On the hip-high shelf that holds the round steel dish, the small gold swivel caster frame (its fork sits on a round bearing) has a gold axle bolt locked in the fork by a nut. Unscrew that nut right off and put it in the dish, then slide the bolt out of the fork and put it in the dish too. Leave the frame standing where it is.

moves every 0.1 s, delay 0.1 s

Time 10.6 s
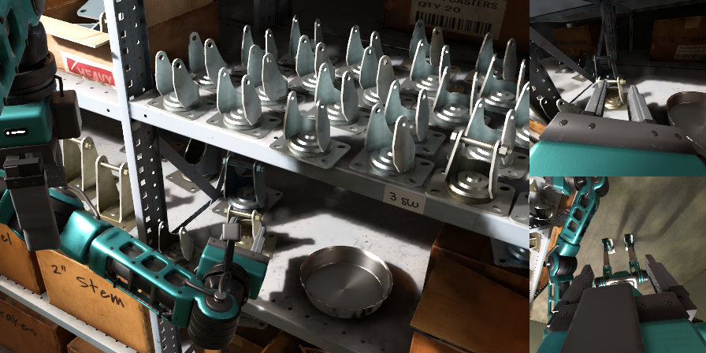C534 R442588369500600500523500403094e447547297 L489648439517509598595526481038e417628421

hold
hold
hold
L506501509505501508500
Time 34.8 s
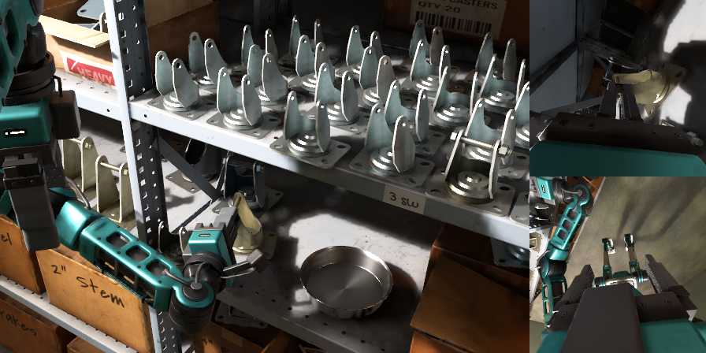C534 R442588369500600500523500403094e447547297 L482651454521499598524597496012e409633436

L500502499487500444500
L500502499486500442496
L500502499486501441500
L500501499486500441500
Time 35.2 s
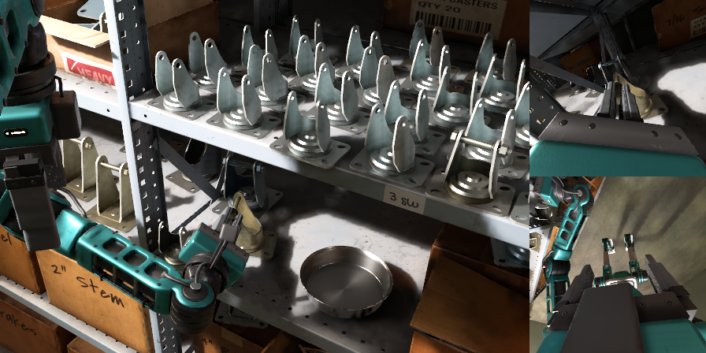C534 R442588369500600500523500403094e447547297 L482652454521500598586547482012e407636434

L499501499486500442500
L499501499487500442500
L499501500487500442500
L500501500486500442500
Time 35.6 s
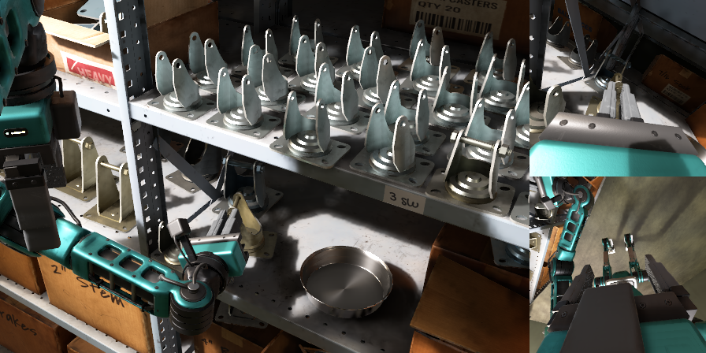C534 R442588369500600500523500403094e447547297 L482652453521499598590460481012e405639431

L499502499486500442500
L499502499486500443500
L499502499486500443500e498503496
L499502499487500446500
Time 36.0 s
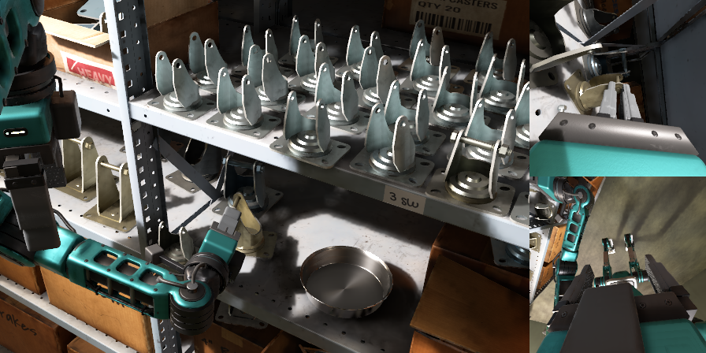C534 R442588369500600500523500403094e447547297 L482651453521499598525403494012e403642428

L499502499491500465500
L499503499496500487500
hold
hold
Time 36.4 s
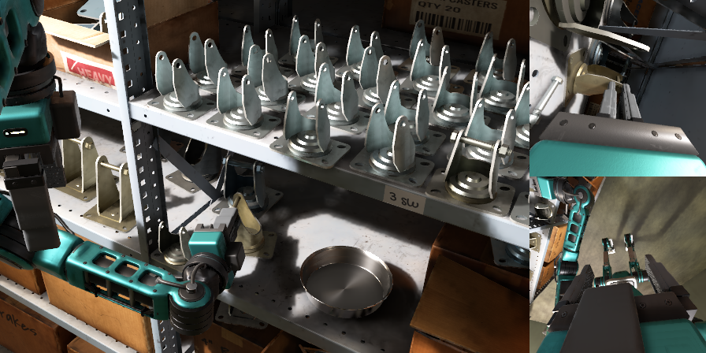C534 R442588369500600500523500403094e447547297 L482651453521499598482402503012e403642427

L500503500505499525510
L500503501510499550500
L500502501512499559500
L500499501513500558500
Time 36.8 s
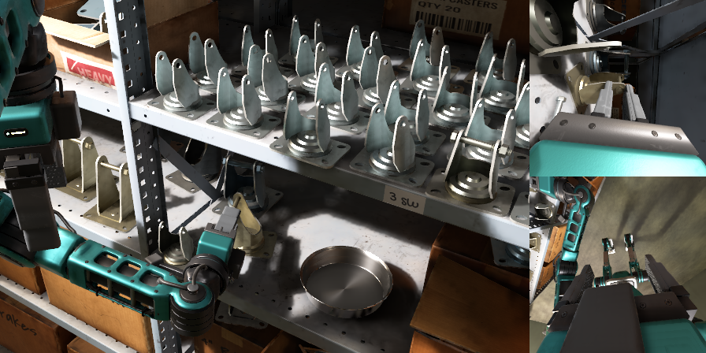C534 R442588370500600500523500403094e447547297 L482652453520500598529404494022e403642427

L500500500513500558500
L500500501513500558500
L500499502513500558500
L500500502513500557500
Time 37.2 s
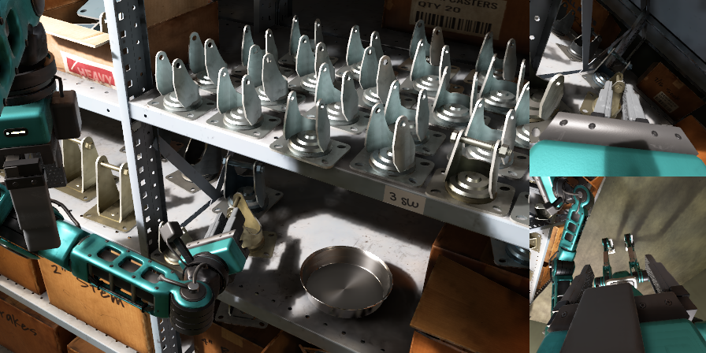C534 R442588369500600500523500403094e447547297 L482652454521500598591464481022e404640430

L501500501514500558500
L501500501514500558500e507491508
L500500501513499558500
L500500501513499558500
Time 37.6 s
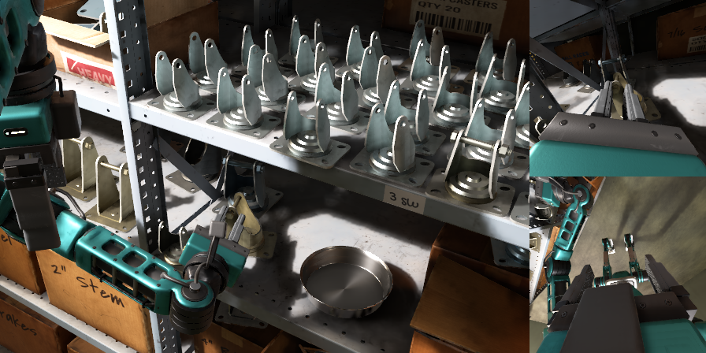C534 R442588369500600500523500403094e447547297 L482652454521499598585550482022e406637433

L500500500513500558500
L500500500512500554486
L500500500507500533500
L500500500501500506500
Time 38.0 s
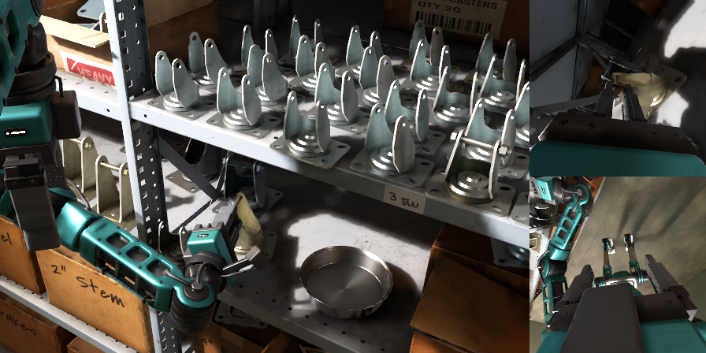C534 R442588369500600500523500403094e447547297 L482651454520499598522597496016e409634436

L500503500494500477500
L500503500489500454500
L500503500487501443500
L500503500486501441500
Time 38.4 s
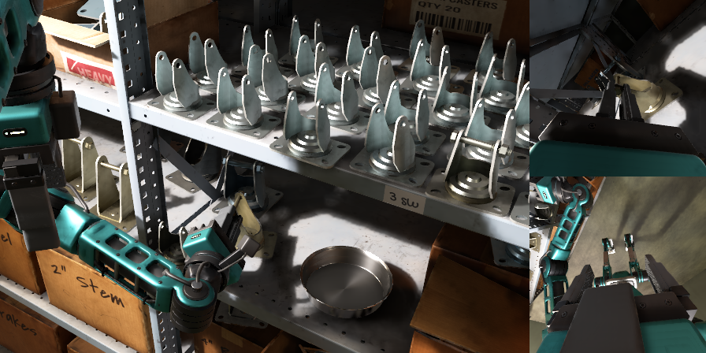C534 R442588369500600500523500403094e447547297 L482651454520499598560579489013e408635435

L500503500485501442500
L500504500485500442500
L500504501486500441500
L500504501486501442500
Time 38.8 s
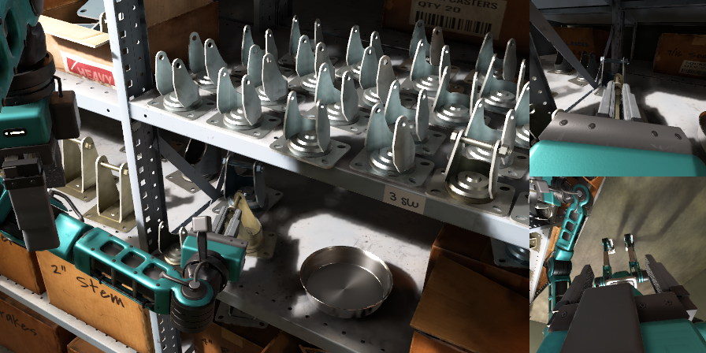C534 R442588369500600500523500403094e447547297 L482651454520499598598502480013e406638432

L500504501485501442500
L500504501485500442500
L500504501486500441500
L500503501486501441500
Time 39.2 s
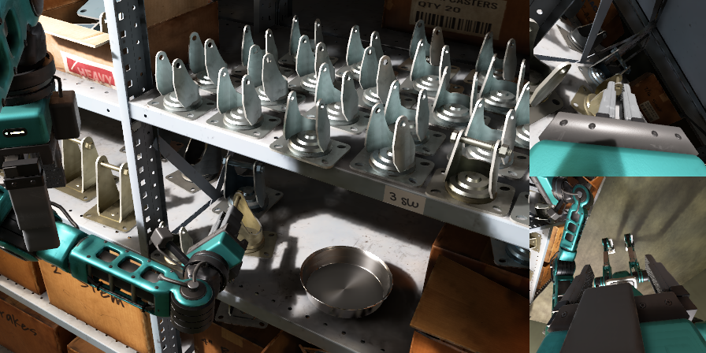C534 R442588369500600500523500403094e447547297 L482651454520499598563424486013e404641429

L500503501485501442500
L500503501487500450510
L500503500497500490509e501499501
L500503500507500533500
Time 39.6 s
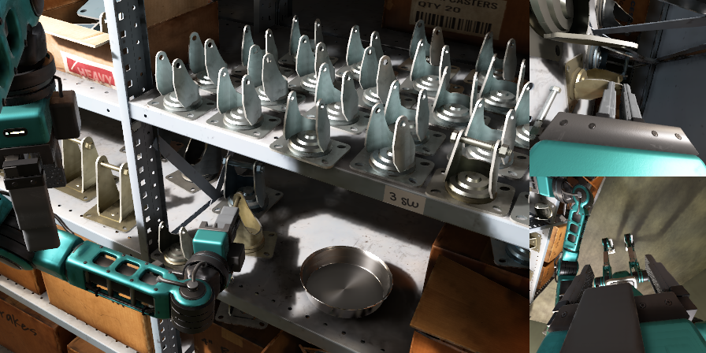C534 R442588369500600500523500403094e447547297 L482651454520499598495400500016e402642426

L500500501512500553500
L500500500513499557500
L500500500513499558500
L500500501513500558500
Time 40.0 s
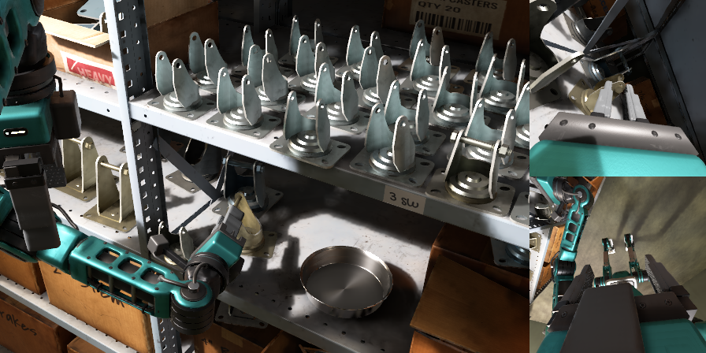C534 R442588369500600500523500403094e447547297 L482652454520499598566427486022e404641429

L500500501513500558500
L500500500513500558500
L500500500513500558500
L500500501513500558500
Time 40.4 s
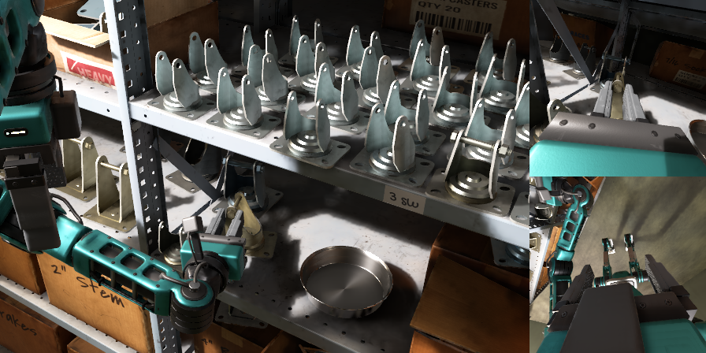C534 R442588369500600500523500403094e447547297 L482652454521500598598507479022e405639432

L500500501514500558500
L500500500514500558500
L500500500513499558500
L500499500512499554485e508490507
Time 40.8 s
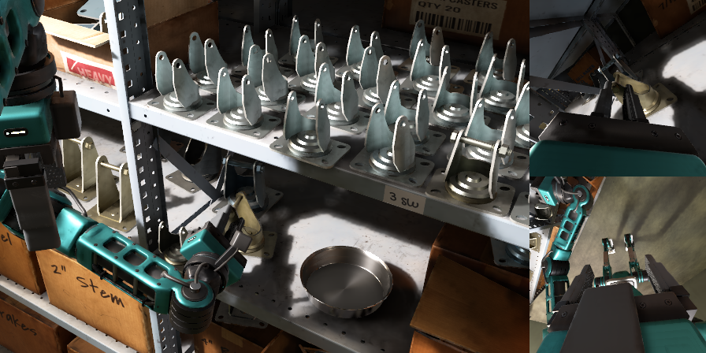C534 R442588369500600500523500403094e447547297 L482652454521499598555583489022e407636434

L500500500507500532500
L500500500501500506500
L500500500494500477500
L500503500489501454500
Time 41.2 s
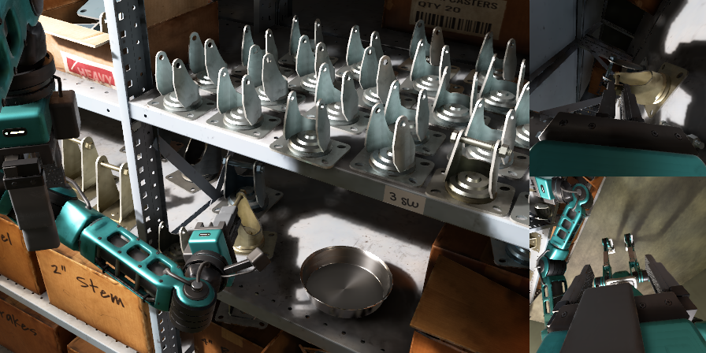C534 R442588369500600500523500403094e447547297 L482651454520499598525597495013e409633436

L500503500487501443500
L501504500486500442500
L501504500486500442500
L500504500486501442500
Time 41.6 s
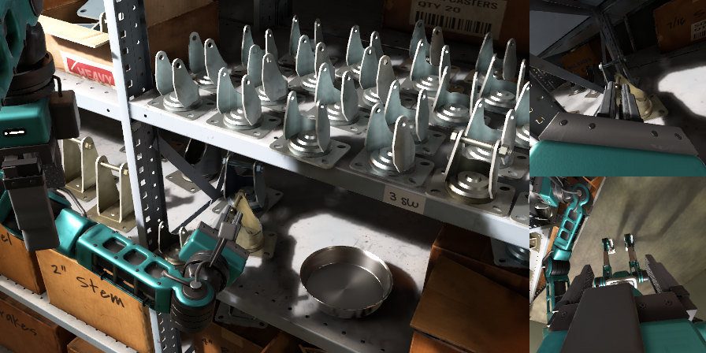C534 R442588369500600500523500403094e447547297 L482651454520499598588545483012e407636434

L500504501486501441500
L500504501485501441500
L500504501485501442500
L500504501486501442504
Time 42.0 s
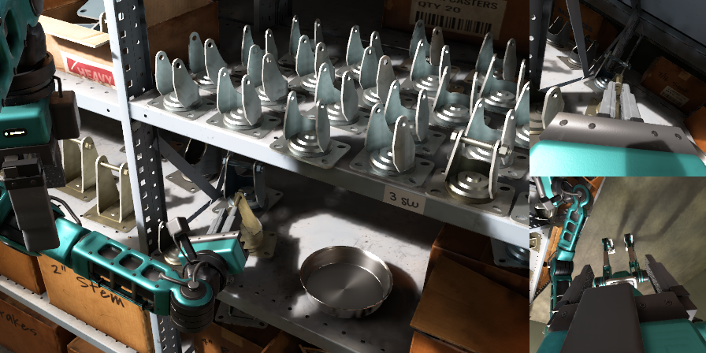C534 R442588369500600500523500403094e447547297 L482651454521499598589458481012e405639431

L501504501486500442500
L501504501485500442500
L500503501485501442500
L500503501487501445500
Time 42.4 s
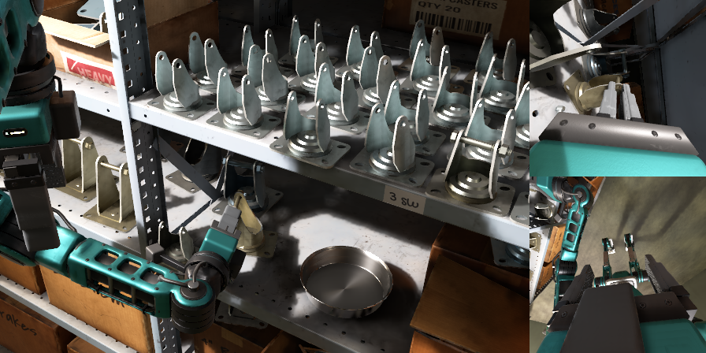C534 R442588369500600500523500403094e447547297 L482651454520499598524403494012e403642428

L500503501492500465500
hold
L500502500498500498500
hold
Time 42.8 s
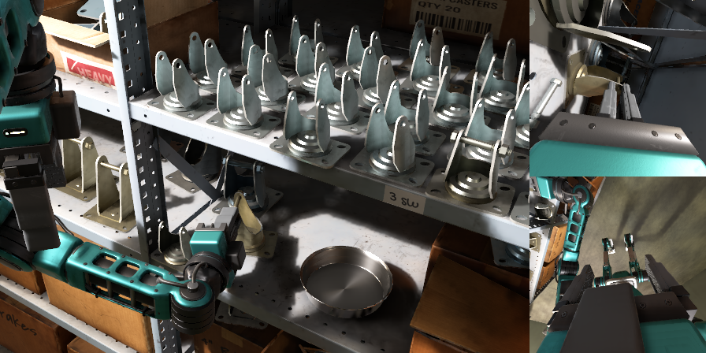C534 R442588369500600500523500403094e447547297 L482651454521499598483401502012e402643426

hold
L500502500505500524510
L500502500511500548500e503496507
L500502500513500557500
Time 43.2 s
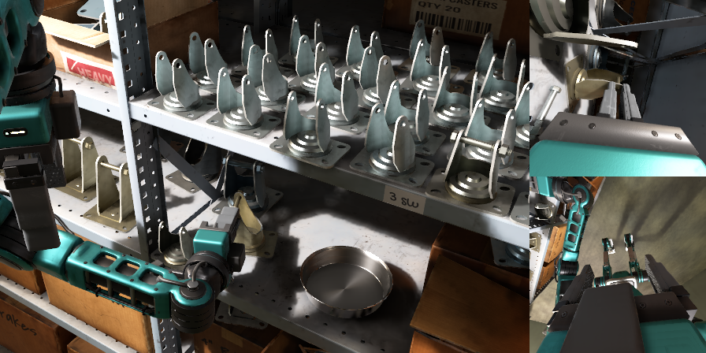C534 R442588369500600500523500403094e447547297 L482651454521499598508400498012e402643426

L500501501513499558500
L500500500513499558500
L500500501513500558500
L500500501513500558500
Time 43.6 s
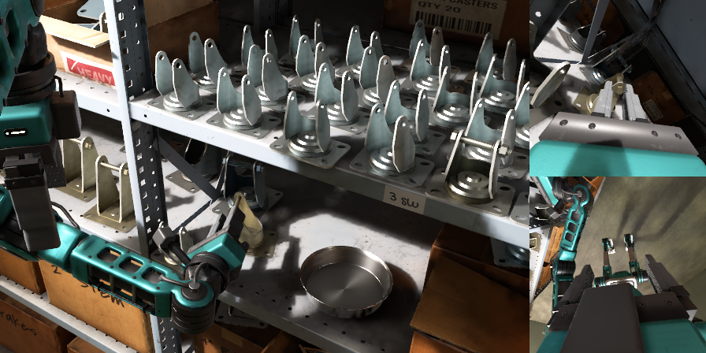C534 R442588369500600500523500403094e447547297 L482652454520499598581444483022e404640429

L500500500513500558500
L500500500513500558500
L500500501513500558500
L500500501513500558500e506491508
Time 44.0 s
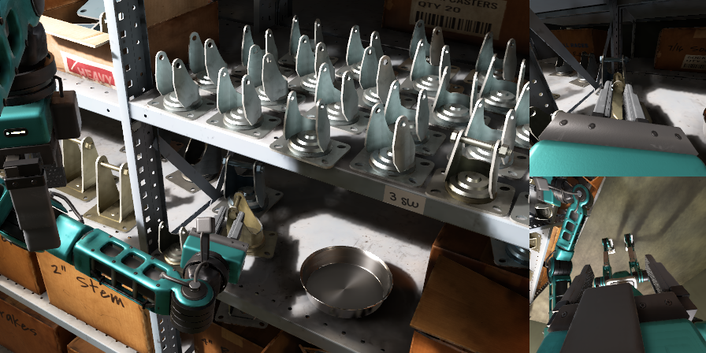C534 R442588369500600500523500403094e447547297 L482652454521500598593530480022e406638432

L500500500513500557500
L500500500514500558500
L500500500513500554486
L500500500507499533500
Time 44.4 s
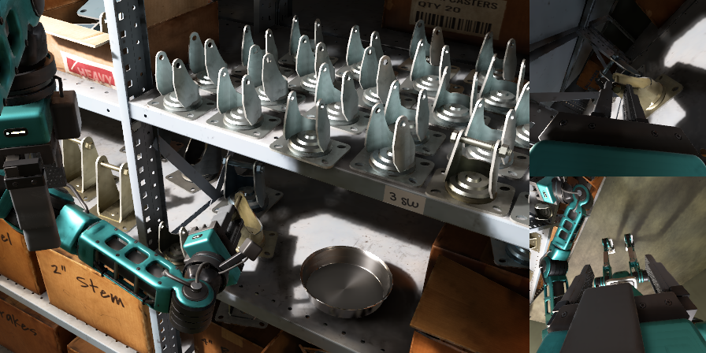C534 R442588369500600500523500403094e447547297 L482652454521499598536593493022e408635435

L500500500501500506500
L500501499495500476500
L500502500489500454500
L500502500486501444500
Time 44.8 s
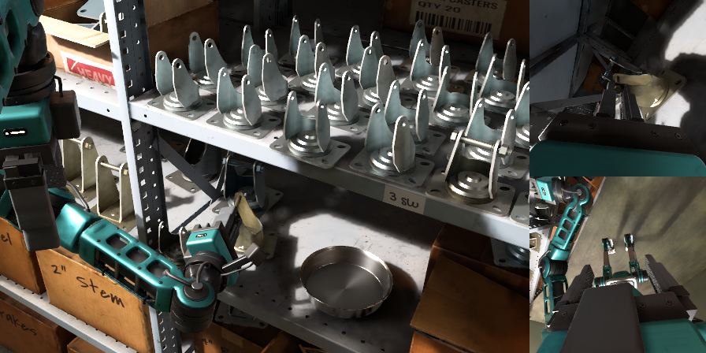C534 R442588369500600500523500403094e447547297 L482651454520499598542590492013e408634435

L500502500486501441500
L499502500486500441500
L499501499486500442500
L500501499486500442500
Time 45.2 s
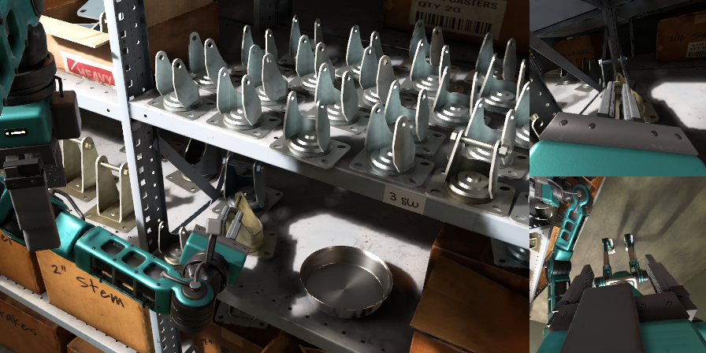C534 R442588369500600500523500403094e447547297 L482652454521499598595524480013e406638433

L500501500486500441500
L500501500487500442500
L499501500487500443500
L499501500486500443500
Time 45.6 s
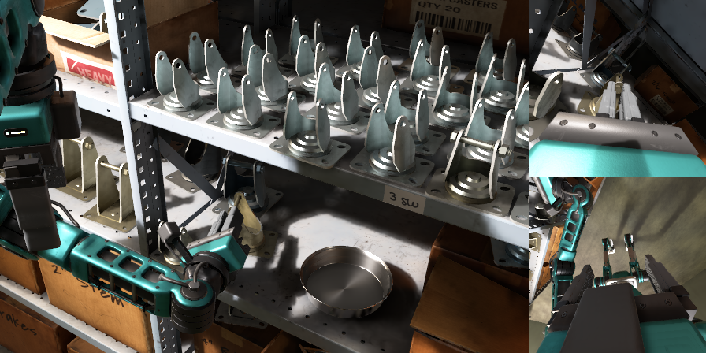C534 R442588369500600500523500403094e447547297 L482652454521499598577439483013e404640430

L499502500486500443500
L499502500486500443500
L499502500488500451510
L499502500497500491509e501500501
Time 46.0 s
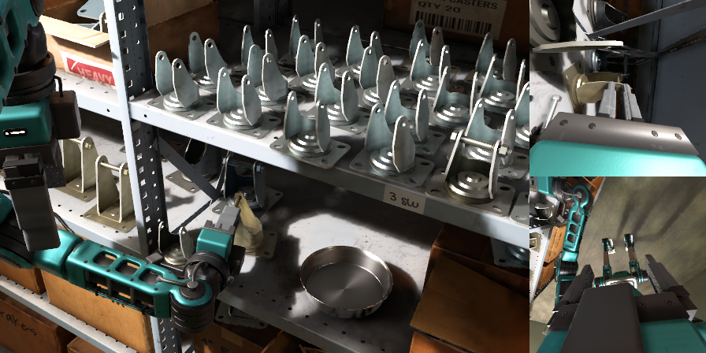C534 R442588369500600500523500403094e447547297 L482651454521499598503400498013e402642427

L499503500507499534500
L501500500512499554500
L500499500513500558500
L500499501513500558500
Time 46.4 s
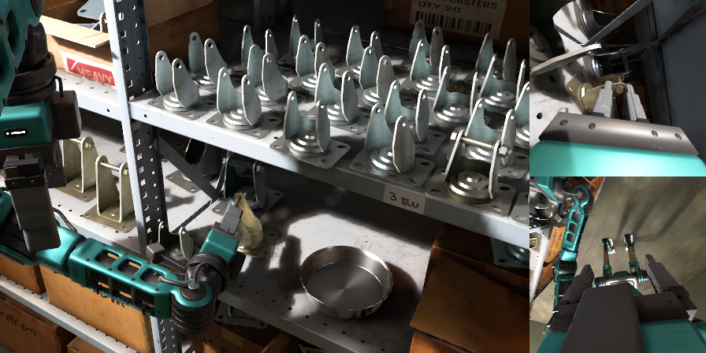C534 R442588369500600500523500403094e447547297 L482652454520500598549413489023e403641428

L500500501513500558500
L500500500513500558500
L500500500514500558500
L500500500514500558500e507492508
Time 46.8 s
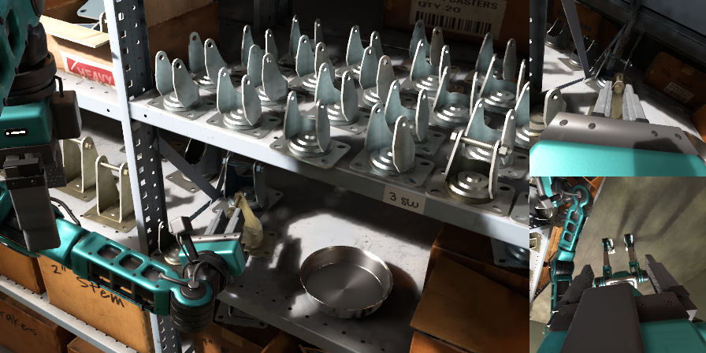C534 R442588369500600500523500403094e447547297 L482652454521500598597485479022e404640431

L500500500513499557500
L500500501513499557500
L500500500513500558500
L500500500513500558500
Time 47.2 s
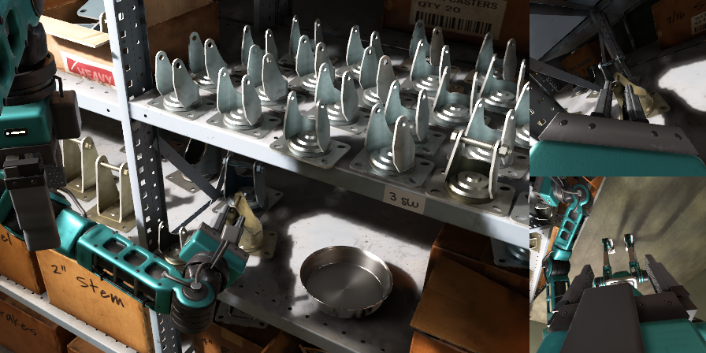C534 R442588369500600500523500403094e447547297 L482652454520499598572568485022e407636434

L500500500512500554485
L500500500507500533500
L501500500501500506500
L500501500495500477500
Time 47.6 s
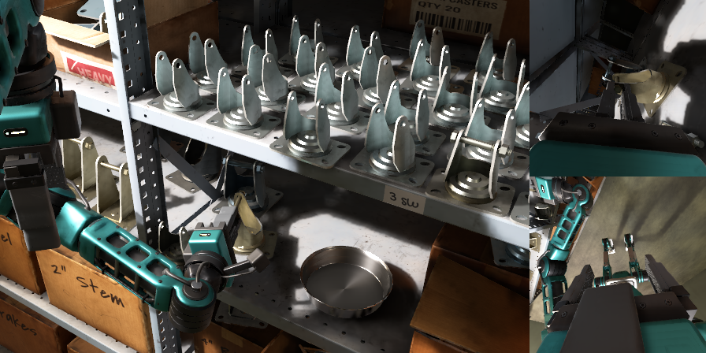C534 R442588369500600500523500403094e447547297 L482651454521500598519598496012e409634436

L500502500489500454500
L500502500487500444500
L500501500487501442500
L500501500487501441500
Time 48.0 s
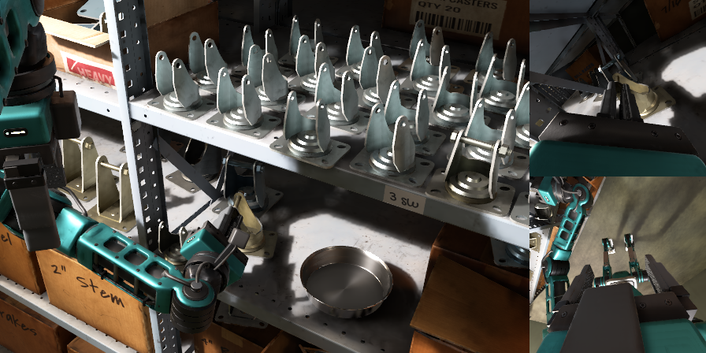C534 R442588369500600500523500403094e447547297 L482652454520499598576563485012e407636434

L500501500486500442500
L500500499486500443500
L500500500486500443500
L500500500487500442504
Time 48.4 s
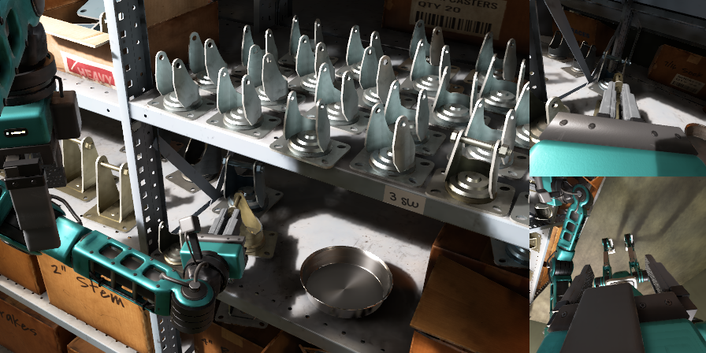C534 R442588369500600500523500403094e447547297 L482652454521500598596479480012e405639431

L500501500487500442500
L499501500487500442500
L499501500486500443500
L499501500486500443500
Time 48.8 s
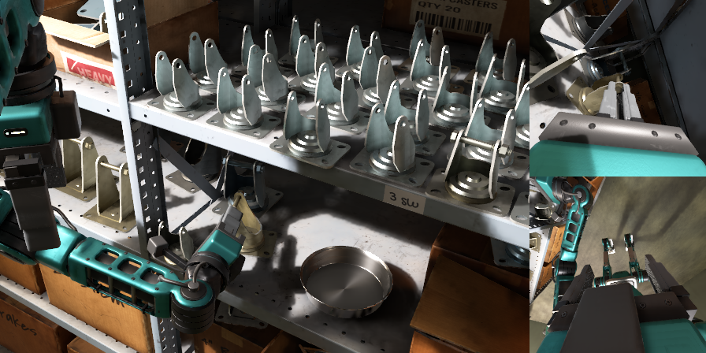C534 R442588369500600500523500403094e447547297 L482652454521499598543410490012e403641428

L499502500487500447500
L499502500492500467500
hold
hold
